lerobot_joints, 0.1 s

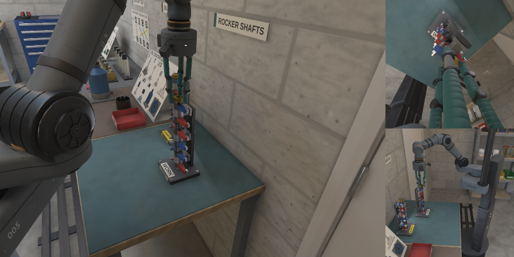R joints -23 -44 35 73 -24 85 -72, 370 455 302, -1 1 -100, 91 41 0, 37. Torso joints 869. Base. Camera 428 -250 608, -1 86 -51, 100 3 3
{"j1.pos": -22.5, "j2.pos": -44.4, "j3.pos": 35.4, "j4.pos": 72.9, "j5.pos": -24.1, "j6.pos": 85.0, "j7.pos": -72.1, "grip.pos": 29, "t1.pos": 869.0, "forward.pos": 0.0, "left.pos": 0.0, "turn_left.pos": 0.0}

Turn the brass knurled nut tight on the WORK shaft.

{"j1.pos": -21.8, "j2.pos": -45.4, "j3.pos": 35.3, "j4.pos": 73.0, "j5.pos": -24.1, "j6.pos": 84.7, "j7.pos": -99.2, "grip.pos": 29, "t1.pos": 869.0, "forward.pos": -0.1, "left.pos": 0.1, "turn_left.pos": 0.0}
